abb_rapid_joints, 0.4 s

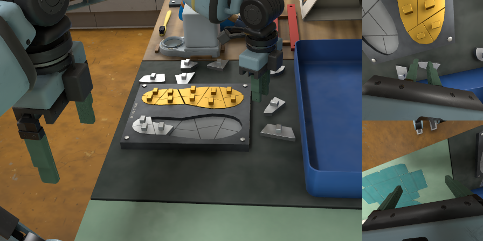R joints 145 36 -81 108 -63 105 -103, 424 -145 299, 0 0 -100, 0 100 0, 110. L joints 126 44 -105 70 98 -81 2, 620 360 53, -1 0 -100, 39 92 0, 23. Torso joints 358. Base. Camera 715 -590 695, -23 77 -60, 97 23 -9
T_ROB_R: MoveAbsJ [145.2,36.0,-81.1,107.6,-63.0,105.3,-103.1], vmax, fine, tool0;
T_ROB_R: g_MoveTo 110.0;
T_ROB_L: MoveAbsJ [125.9,43.6,-104.9,69.6,97.7,-81.2,2.0], vmax, fine, tool0;
T_ROB_L: g_MoveTo 22.8;
Set_torso [358.2];
Set_base [0.0,0.0,0.0];

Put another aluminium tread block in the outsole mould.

T_ROB_R: MoveAbsJ [145.2,36.0,-81.1,107.7,-63.0,105.2,-103.1], vmax, fine, tool0;
T_ROB_L: MoveAbsJ [124.2,38.6,-106.1,57.1,99.8,-79.9,3.3], vmax, fine, tool0;
